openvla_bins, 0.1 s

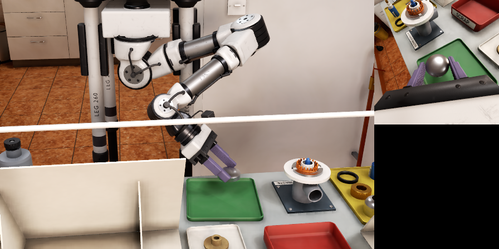R 101 114 1182, 73 68 7, -29 40 -87, 57. Camera 663, 0 -91 -41

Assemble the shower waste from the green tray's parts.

142 121 123 128 132 130 108
